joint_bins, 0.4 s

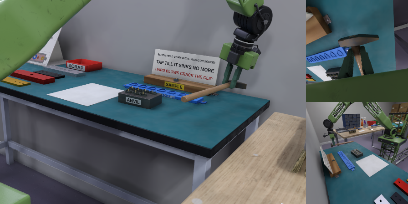R joints 18 47 84 17 52 -16, 941 -227 67, 5 23 -97, -22 -95 -23, 19. Torso joints 555. Camera -130 -509 338, 84 45 -30, 48 -88 5

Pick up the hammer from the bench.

128 128 128 128 128 128 0 128
